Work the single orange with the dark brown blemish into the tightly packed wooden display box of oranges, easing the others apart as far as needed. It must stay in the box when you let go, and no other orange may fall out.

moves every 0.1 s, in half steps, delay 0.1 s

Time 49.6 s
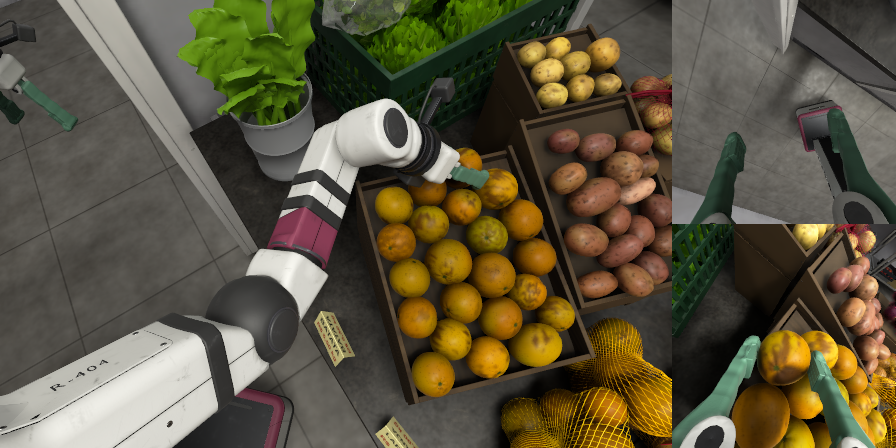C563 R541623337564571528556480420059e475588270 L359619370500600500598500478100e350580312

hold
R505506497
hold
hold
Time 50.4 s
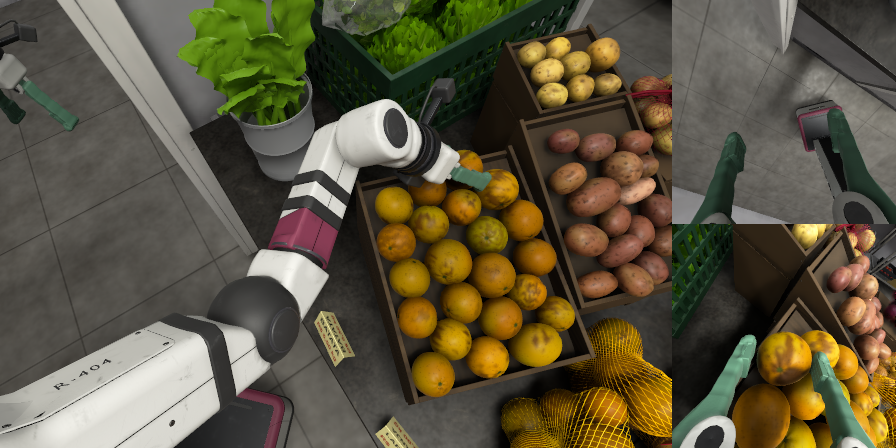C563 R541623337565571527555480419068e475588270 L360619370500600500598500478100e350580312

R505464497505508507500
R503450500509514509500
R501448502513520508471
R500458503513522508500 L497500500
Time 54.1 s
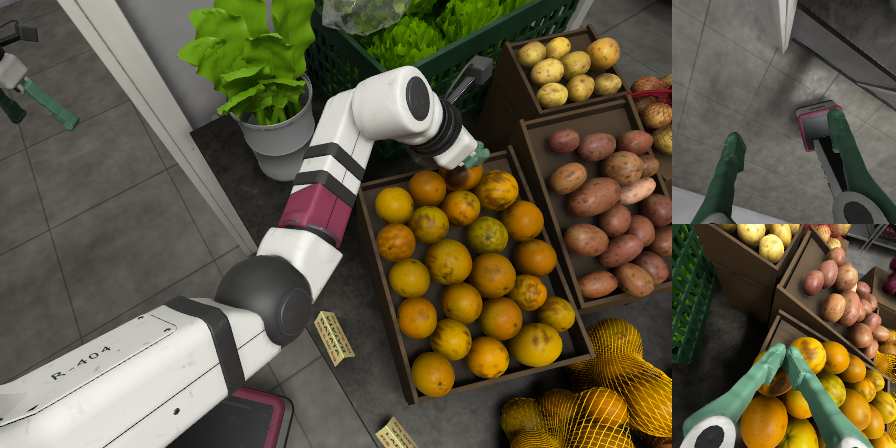C563 R545615337563574524539496408000e478583273 L360619370500600500598500478100e350580312

R498502501
hold
hold
R498480504
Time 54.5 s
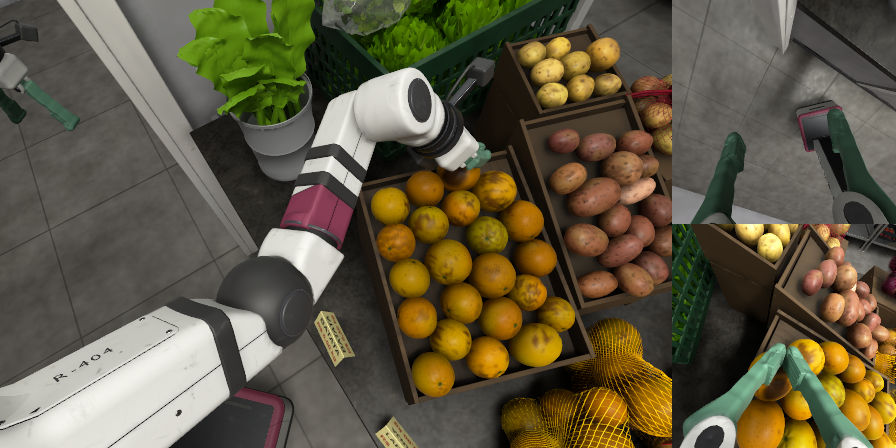C563 R546615337563574524539496408000e478582273 L360619370500600500598500478100e350580312

R497456502500500500540
R489440495504498495540
R478436489507496493540
R471440486509496491540
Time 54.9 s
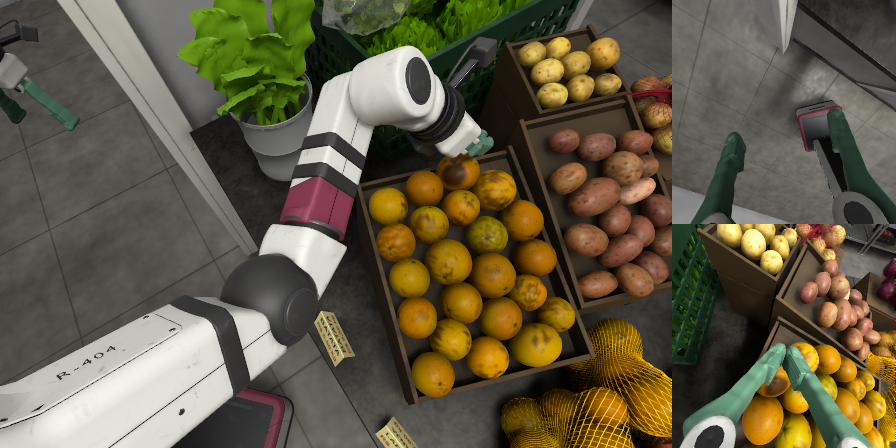C563 R543606337564572526541497409001e480584271 L360619370500600500598500478100e350580312

R470448485509496489540
R473462490508496490540
R481474494505498494540
R490486497502498496540
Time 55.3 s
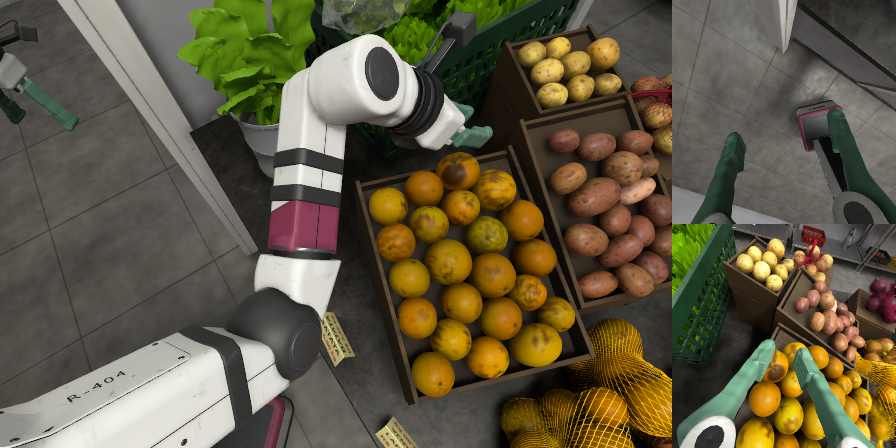C563 R538596334568566532543500410029e480587267 L360619370500600500598500478100e350580312

R497496500499500498540
R500500500500500500540
R500500500500500500540
R500498500500500500535
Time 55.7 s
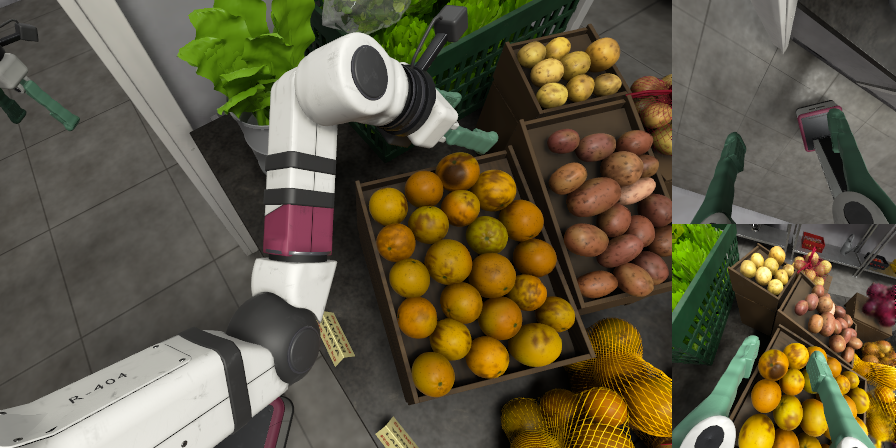C563 R536594334569565533544500410070e479588266 L360619370500600500598500478100e350580312

R500498500
hold
hold
hold
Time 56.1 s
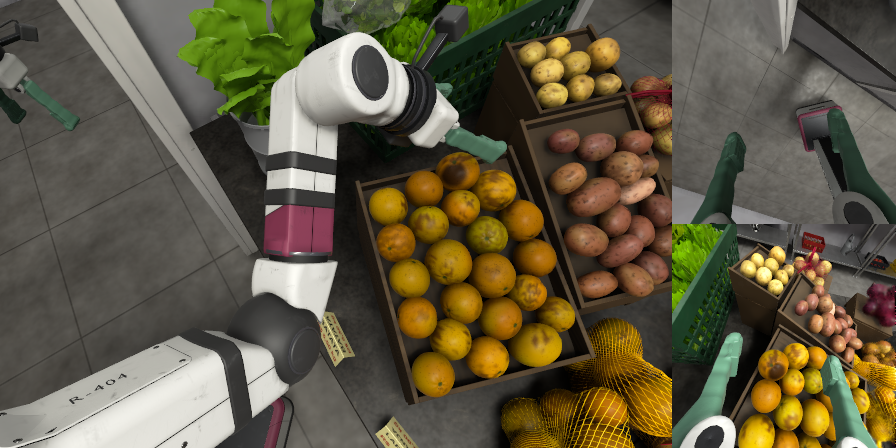C563 R536594334569565533544500410100e479588266 L360619370500600500598500478100e350580312

hold
hold
hold
hold
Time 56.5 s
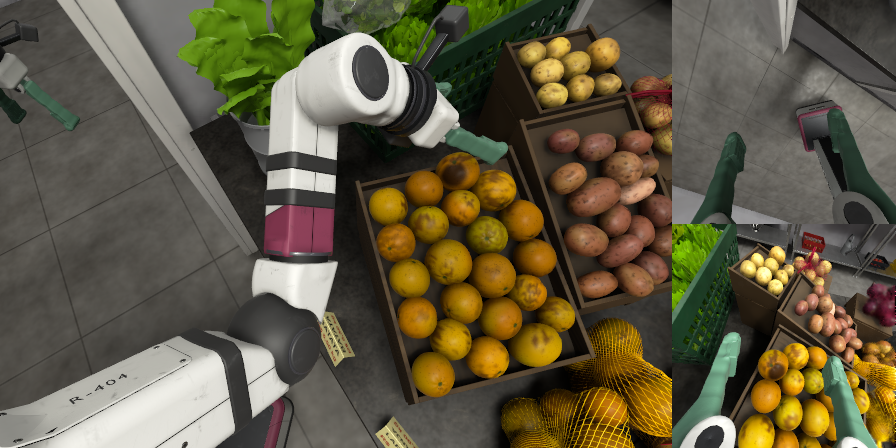C563 R536594334569565533544500410100e479588266 L360619370500600500598500478100e350580312

hold
R500500500
hold
hold
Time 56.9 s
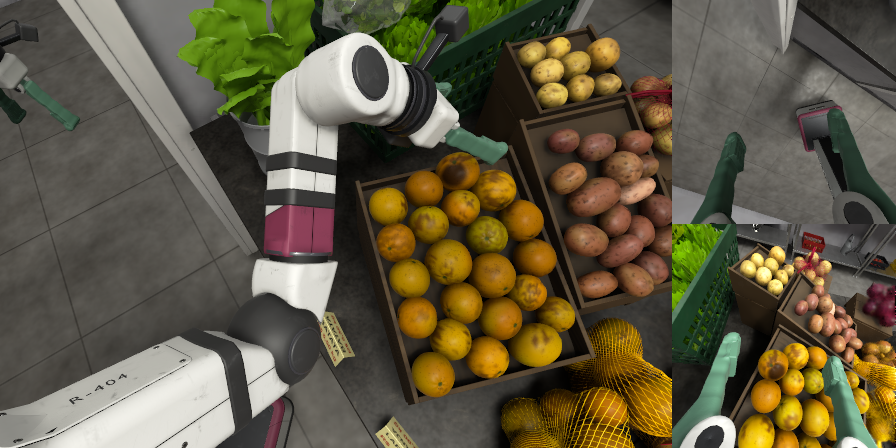C563 R536594334569565533544500410100e479588266 L360619370500600500598500478100e350580312

done
